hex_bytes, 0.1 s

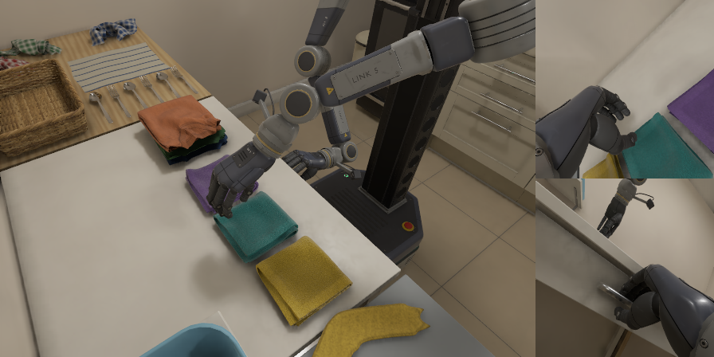R 51 717 687, -74 44 -50, -36 -90 -25, 15, tips 15 31 124, 21 62 125, 4 59 126, -12 62 121, -28 61 109. L -72 523 457, -9 99 -4, 89 10 44, 31, tips 15 -24 124, 21 -70 126, 4 -70 125, -12 -70 122, -28 -72 109. Base. Camera 1415, 0 71 70, 100 0 0

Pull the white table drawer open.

800800800800800800ED080180D8008007F18008007E78018007F18007FE7F3800800800800800800800AD3800800800800800800800800800800800800800800800800800800
